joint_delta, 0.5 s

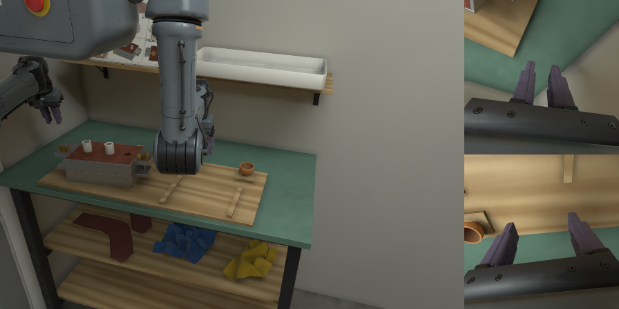R joints -14 4 -13 112 0 -90 8, 363 -177 125, 12 1 -99, -9 100 0, 74. L joints -23 -8 14 123 15 -82 -13, 334 347 160, 28 9 -96, -32 95 0, 22. Torso joints 772. Base. Camera -598 -504 651, 86 19 -47, 24 -97 5

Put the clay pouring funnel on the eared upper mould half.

R536461674422534545485500 L500501499500500500501500 B500500500
